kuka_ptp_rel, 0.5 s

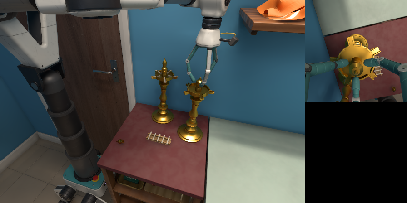R joints 94 -5 -97 63 97 -85 -159, 631 156 315, 0 0 -100, -68 -73 0, 36, tips 0 -25 200, 21 12 199, -21 12 199. Torso joints 522. Camera 619 -445 638, -24 76 -60, 95 30 -1

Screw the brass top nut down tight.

PTP_REL {A1 0.01, A2 0.03, A3 0.00, A4 0.05, A5 0.00, A6 0.01, A7 0.01}
GRIP(11.2)
SET_thumb({thumb_x 0.0, thumb_y 13.7, thumb_z -4.2})
SET_index({index_x -16.1, index_y -9.5, index_z -4.6})
SET_middle({middle_x 16.0, middle_y -9.6, middle_z -4.7})
